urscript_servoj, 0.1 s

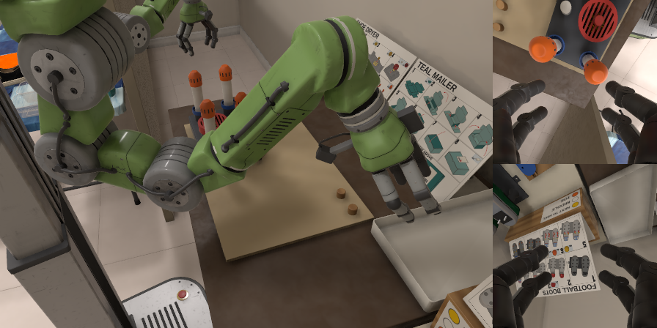R joints 39 -22 84 78 130 134 40, 446 -491 441, 44 -36 -82, 63 78 0, 60, tips 18 -38 147, 18 38 147, -18 38 147, -18 -38 147. L joints 31 -1 85 32 65 -154 45, 473 437 335, 0 1 -100, -98 -19 0, 69, tips 19 43 146, 18 -42 147, -18 -42 146, -18 43 147. Torso joints 803. Base. Camera 64 -731 839, 33 69 -65, 88 -47 -6
servoj([0.6763, -0.3778, 1.4612, 1.3687, 2.2706, 2.3405, 0.6987]) # right
rq_move(134) # right
set_thumb([0.018, -0.038, 0.147]) # right
set_index([0.018, 0.038, 0.147]) # right
set_middle([-0.018, 0.038, 0.147]) # right
set_ring([-0.018, -0.038, 0.147]) # right
servoj([0.5426, -0.0250, 1.4867, 0.5552, 1.1327, -2.6956, 0.7900]) # left
rq_move(115) # left
set_thumb([0.019, 0.043, 0.146]) # left
set_index([0.018, -0.042, 0.147]) # left
set_middle([-0.018, -0.042, 0.146]) # left
set_ring([-0.018, 0.043, 0.147]) # left
set_torso([0.803])
set_base([0.000, 0.000, 0.0000])

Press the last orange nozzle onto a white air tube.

servoj([0.6748, -0.3763, 1.4599, 1.3673, 2.2702, 2.3395, 0.6998]) # right
rq_move(133) # right
servoj([0.5420, -0.0225, 1.4838, 0.5545, 1.1319, -2.6945, 0.7893]) # left
rq_move(114) # left
set_index([0.018, -0.043, 0.147]) # left
set_middle([-0.018, -0.043, 0.147]) # left
